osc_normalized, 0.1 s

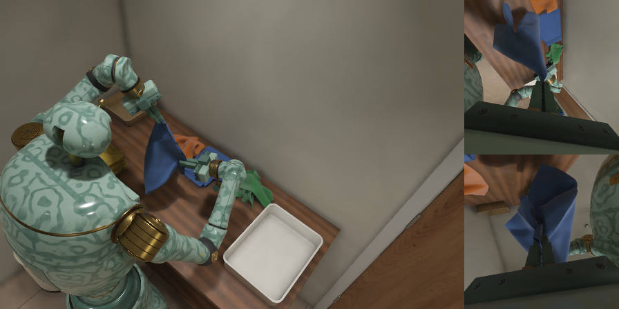R 423 -45 247, -26 93 -25, -96 -27 0, 4. L 373 16 464, 32 -39 -87, 78 -41 47, 3. Base. Camera -179 -615 1249, 57 34 -75, 61 -78 10

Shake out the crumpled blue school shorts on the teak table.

[0.000, 0.000, 0.000, 0.000, 0.000, 0.000, 1.00, 0.000, 0.000, 0.000, 0.000, 0.000, 0.000, 1.00, 0.000, 0.000, 0.000]
